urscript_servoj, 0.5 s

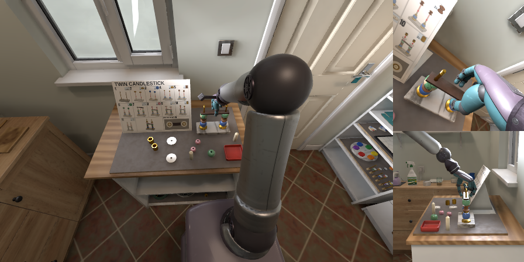R joints 0 28 -1 102 4 14 -4, 609 3 169, 0 0 -100, 100 -2 0, 37, tips 15 21 124, 24 73 125, 7 73 125, -10 40 66, -21 39 59. Torso joints 704. Base. Head -4 52. Camera 18 148 753, 62 -4 -78, -7 -100 0
servoj([0.0064, 0.4846, -0.0238, 1.7729, 0.0719, 0.2367, -0.0701])
rq_move(157)
set_thumb([0.015, 0.021, 0.124])
set_index([0.024, 0.073, 0.125])
set_middle([0.007, 0.073, 0.125])
set_ring([-0.010, 0.040, 0.066])
set_little([-0.021, 0.039, 0.059])
set_torso([0.704])
set_base([0.000, 0.000, 0.0000])
set_head([-0.0712, 0.9006])

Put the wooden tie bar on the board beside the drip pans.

servoj([0.0053, 0.4920, -0.0234, 1.7753, 0.0719, 0.2265, -0.0693])
rq_move(234)
set_thumb([0.016, 0.039, 0.121])
set_index([0.023, 0.059, 0.124])
set_middle([0.006, 0.061, 0.124])
set_ring([-0.010, 0.040, 0.064])
set_little([-0.021, 0.040, 0.057])
